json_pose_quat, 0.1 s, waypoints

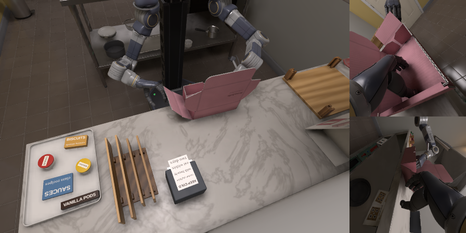R 483 -278 856, 70 19 -69, -2 97 25, 44, tips 15 17 124, 21 76 125, 4 76 125, -12 76 122, -27 79 109. L 554 17 837, 15 -2 -99, 3 100 -1, 75, tips 15 -1 124, 21 -91 125, 4 -92 125, -13 -92 122, -28 -93 108. Base. Camera 1029 -406 1567, -52 20 -83, 33 94 3
{"right": {"position": [0.483, -0.278, 0.856], "rotation": [0.377, 0.037, 0.918, 0.119], "gripper": 0.044, "thumb": [0.015, 0.017, 0.124], "index": [0.021, 0.076, 0.125], "middle": [0.004, 0.076, 0.125], "ring": [-0.012, 0.076, 0.122], "little": [-0.027, 0.079, 0.109]}, "left": {"position": [0.554, 0.017, 0.837], "rotation": [0.074, 0.016, 0.997, -0.007], "gripper": 0.075, "thumb": [0.015, -0.001, 0.124], "index": [0.021, -0.091, 0.125], "middle": [0.004, -0.092, 0.125], "ring": [-0.013, -0.092, 0.122], "little": [-0.028, -0.093, 0.108]}, "base": [0.000, 0.000, 0.000]}

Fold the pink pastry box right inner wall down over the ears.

{"right": {"position": [0.498, -0.262, 0.877], "rotation": [0.315, -0.002, 0.938, 0.146], "middle": [0.004, 0.077, 0.125], "little": [-0.027, 0.078, 0.109]}, "left": {"position": [0.553, 0.018, 0.821], "rotation": [0.069, 0.017, 0.997, 0.002], "gripper": 0.076, "thumb": [0.018, -0.003, 0.125], "index": [0.023, -0.094, 0.125], "ring": [-0.013, -0.092, 0.121], "little": [-0.028, -0.093, 0.107]}, "base": [0.000, -0.001, 0.001]}
